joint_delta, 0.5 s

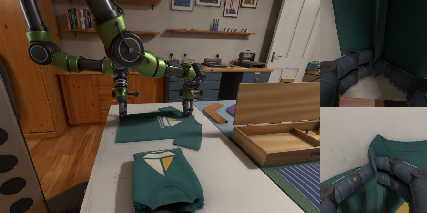R joints 11 20 59 40 -68 100, 602 -252 15, -1 0 -100, -54 -84 0, 1, tips 0 -9 142, 12 9 144, -12 9 144. L joints -40 -2 87 40 -82 92, 324 -72 16, 0 0 -100, -54 -84 0, 0, tips 0 7 142, 12 -8 144, -12 -8 144. Torso joints 738. Base. Camera -39 -719 362, 64 67 -37, 73 -68 3

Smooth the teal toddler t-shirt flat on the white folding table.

R502485534493491513499t500517490i500485494m500486494 L494497515501494513500t500482489i500515493m500515493 B500500500
